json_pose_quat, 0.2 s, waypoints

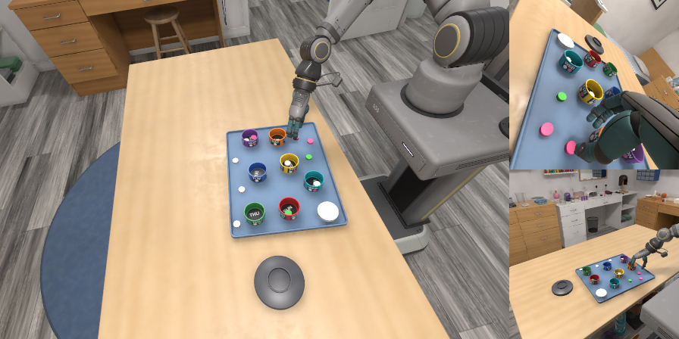R 384 -68 54, 0 0 -100, 69 72 0, 32, tips 13 17 104, 20 62 105, 5 62 105. Base. Camera 597 437 606, -8 -58 -81, -97 23 -6
{"arm": {"position": [0.384, -0.068, 0.054], "rotation": [0.001, -0.371, -0.929, 0.000], "gripper": 0.032, "thumb": [0.013, 0.017, 0.104], "index": [0.020, 0.062, 0.105], "middle": [0.005, 0.062, 0.105]}, "base": [0.000, 0.000, 0.000]}

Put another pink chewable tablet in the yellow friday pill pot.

{"arm": {"position": [0.380, -0.077, 0.054], "rotation": [0.001, -0.373, -0.928, 0.000], "gripper": 0.031}}
